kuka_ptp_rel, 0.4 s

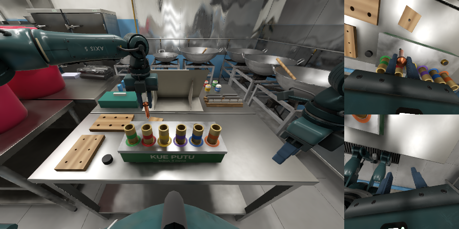R joints 106 80 -83 134 -72 104 -150, 296 -301 195, -1 0 -100, 44 -90 0, 50. L joints 117 25 -108 83 -66 87 -123, 507 113 210, 1 0 -100, 7 -100 0, 24. Torso joints 307. Base. Head 1 38. Camera 115 1 468, 79 1 -62, 1 -100 0

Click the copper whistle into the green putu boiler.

R: PTP_REL {A1 0.02, A2 0.00, A3 0.01, A4 0.05, A5 0.02, A6 0.00, A7 0.05}
L: PTP_REL {A1 -0.05, A2 1.62, A3 -0.17, A4 3.97, A5 -0.69, A6 -1.23, A7 2.14}
L: GRIP(0.0)
